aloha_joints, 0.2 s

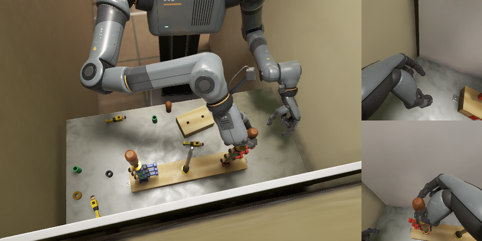R joints 64 31 -47 109 47 -76 98, 578 121 381, -6 64 -76, 99 -6 -14, 13, tips 15 26 123, 25 65 125, 6 45 64, -14 43 57. L joints -18 22 1 132 10 -71 74, 481 337 151, 38 -43 -82, -63 -77 11, 32, tips 17 -13 123, 27 -80 125, 6 -44 75, -13 -40 66. Torso joints 615. Camera 770 -117 949, -40 8 -91, 10 99 4
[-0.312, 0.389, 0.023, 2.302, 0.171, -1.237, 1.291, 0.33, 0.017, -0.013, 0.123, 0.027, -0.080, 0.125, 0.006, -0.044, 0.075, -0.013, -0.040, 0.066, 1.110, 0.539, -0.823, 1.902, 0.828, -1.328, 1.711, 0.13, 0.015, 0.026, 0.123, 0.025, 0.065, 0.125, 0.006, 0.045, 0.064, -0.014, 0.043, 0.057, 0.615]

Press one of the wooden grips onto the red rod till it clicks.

[-0.312, 0.389, 0.022, 2.301, 0.171, -1.237, 1.291, 0.33, 0.017, -0.013, 0.123, 0.026, -0.080, 0.125, 0.006, -0.044, 0.075, -0.013, -0.040, 0.066, 1.108, 0.539, -0.827, 1.903, 0.823, -1.325, 1.711, 0.15, 0.014, 0.024, 0.123, 0.025, 0.066, 0.125, 0.006, 0.045, 0.064, -0.013, 0.043, 0.057, 0.615]
